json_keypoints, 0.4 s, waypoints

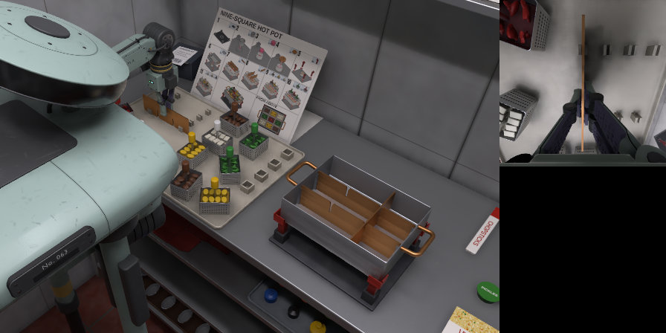R 660 374 50, 0 0 -100, 100 1 0, 3. Base. Camera -165 -603 945, 59 45 -66, 64 -77 4
{"arm": {"points": [660.6, 374.0, 170.3, 649.1, 373.8, 50.3, 671.8, 374.0, 50.3]}, "base": [0.0, 0.0, 0.000]}

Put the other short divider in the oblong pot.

{"arm": {"points": [658.8, 359.8, 254.0, 649.0, 360.3, 134.0, 669.0, 361.0, 134.0]}, "base": [-0.1, -0.1, 0.000]}
